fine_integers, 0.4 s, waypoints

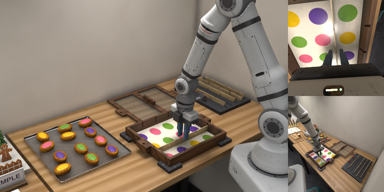R 254 -312 43, 0 0 -100, -37 93 0, 22. Base. Camera 764 860 869, -25 -85 -46, -96 28 1
25445,-31215,4330,-5973,30829,-52,2246,0,0,0

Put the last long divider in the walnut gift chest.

22537,-34364,7855,-7767,30426,-65,2247,14,0,3
